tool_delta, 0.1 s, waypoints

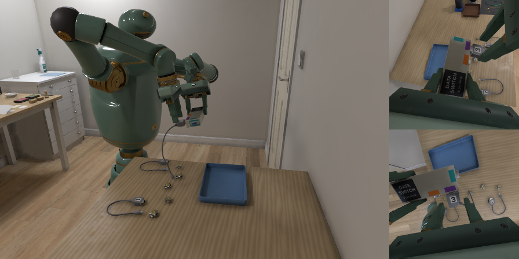R -64 305 910, 21 98 -1, -19 4 -98, 46. L 7 312 977, 7 79 -61, -96 22 18, 52. Camera 559, 0 36 93, 100 1 0

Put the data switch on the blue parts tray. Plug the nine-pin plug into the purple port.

R489512467500500499500 L500500500500501499490
